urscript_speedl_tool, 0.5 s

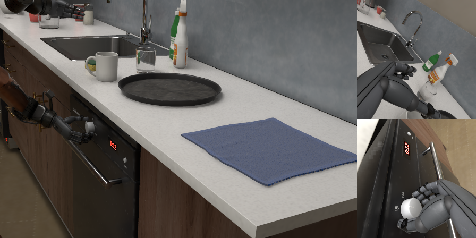R -277 578 1518, 86 5 50, 38 59 -71, 53, tips 13 6 104, 17 72 105, 4 73 105, -10 73 102. L -326 209 1673, 98 17 9, 12 -18 -98, 81, tips 13 10 103, 18 -89 104, 3 -89 105, -11 -90 102. Camera 1361, 2 33 94, 100 -6 0

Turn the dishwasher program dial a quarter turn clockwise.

speedl(in_tool([0.000, 0.000, 0.000, 0.00, 0.00, 0.00]), a=5) # right
rq_move(142) # right
set_thumb([0.001, 0.015, 0.000]) # right
set_index([0.000, -0.020, 0.000]) # right
set_middle([0.000, -0.019, 0.000]) # right
set_ring([0.000, -0.017, 0.000]) # right
speedl(in_tool([0.000, 0.000, 0.000, 0.00, 0.00, 0.00]), a=5) # left
rq_move(0) # left
set_thumb([0.000, 0.000, 0.000]) # left
set_index([0.000, 0.000, 0.000]) # left
set_middle([0.000, 0.000, 0.000]) # left
set_ring([0.000, 0.000, 0.000]) # left
